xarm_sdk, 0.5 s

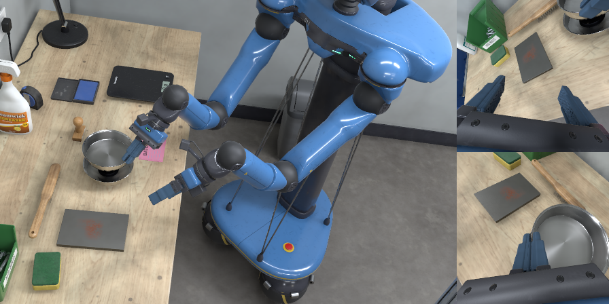R 738 -119 116, 69 -2 -72, 24 -94 26, 4. L 757 62 143, 65 -39 -65, -76 -26 -59, 94. Camera 1406 764 1344, -54 -43 -72, -73 67 15
right.set_servo_cartesian([737.5, -118.9, 115.9, 160.3, -40.0, 27.2])
right.set_gripper_position(39)
left.set_servo_cartesian([757.2, 61.7, 142.9, -137.7, -27.9, -93.9])
left.set_gripper_position(850)

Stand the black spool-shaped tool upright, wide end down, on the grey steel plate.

right.set_servo_cartesian([736.7, -119.5, 179.6, 156.5, -39.3, 29.6])
right.set_gripper_position(3)
left.set_servo_cartesian([755.6, 36.5, 140.6, -139.2, -31.8, -91.6])
left.set_gripper_position(669)
